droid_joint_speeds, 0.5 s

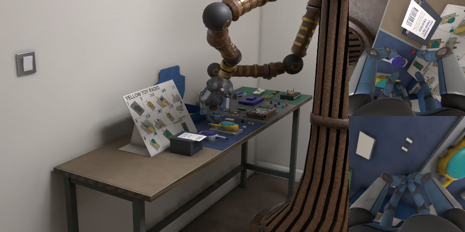R joints -24 12 -14 81 3 -92 -38, 527 76 22, 0 0 -100, 24 97 0, 4, tips 0 -11 177, 14 -1 177, 0 13 176, -14 0 177. L joints 79 79 -147 136 14 -69 -20, 391 353 168, 33 12 -94, 22 96 20, 80, tips 0 50 179, 50 0 179, 0 -50 179, -50 0 179. Torso joints 564. Base. Camera -689 2228 783, 54 -79 -28, -83 -56 -1

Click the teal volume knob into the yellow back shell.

[-0.04, -0.09, 0.14, 0.10, -0.04, -0.01, 1.13, 1.00, 0.000, 0.000, 0.000, 0.000, 0.000, 0.000, 0.000, 0.000, 0.000, 0.000, 0.000, 0.000, 0.00, 0.00, 0.00, 0.00, 0.00, 0.00, 0.00, 0.59, 0.000, 0.000, 0.000, 0.000, 0.000, 0.000, 0.000, 0.000, 0.000, 0.000, 0.000, 0.000, 0.000, 0.000, 0.000, 0.000]
